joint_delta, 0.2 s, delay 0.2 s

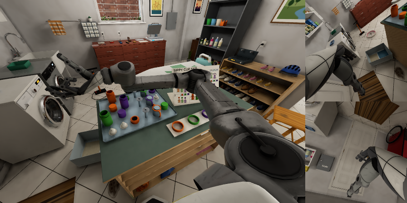R joints 72 49 -67 109 -22 10 -56, 580 107 424, 27 79 55, -16 60 -78, 104, tips 9 -10 133, 26 112 135, 6 113 135, -11 43 72. L joints -14 72 42 134 77 -90 28, 425 525 252, 0 0 -100, -100 0 0, 104, tips 9 10 133, 25 -112 135, 6 -113 135, -11 -113 131. Torso joints 732. Base. Head -27 40. Camera 130 -37 580, 68 -35 -65, -45 -89 0

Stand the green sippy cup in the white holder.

R544489491503834234863500t500500500m500500500r500499501 L503506506498508495502500 T493 B500500500
